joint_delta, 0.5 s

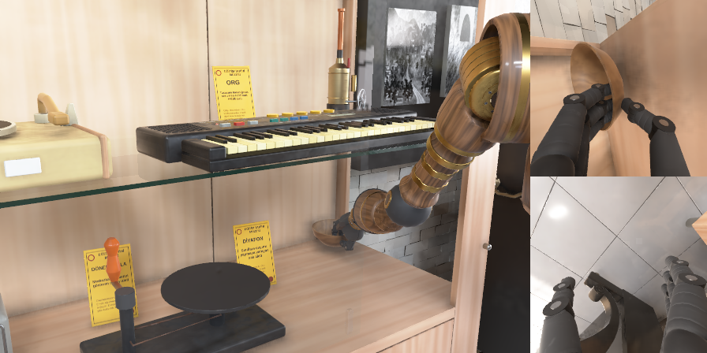R joints 29 0 41 0 -70 -90, 579 -237 468, 0 0 -100, 0 100 0, 126, tips 0 -75 145, 23 74 147, 0 74 147, -23 74 147. L joints 31 18 44 -3 -29 24, 745 500 606, 68 32 -66, -60 -27 -75, 0, tips 0 12 144, 23 -10 147, 0 -6 146, -23 -10 146. Torso joints 638. Camera -798 447 1182, 95 19 -23, 20 -98 0

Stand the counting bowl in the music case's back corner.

L575494349524587449500t500481490i500513495m500509496r500511495
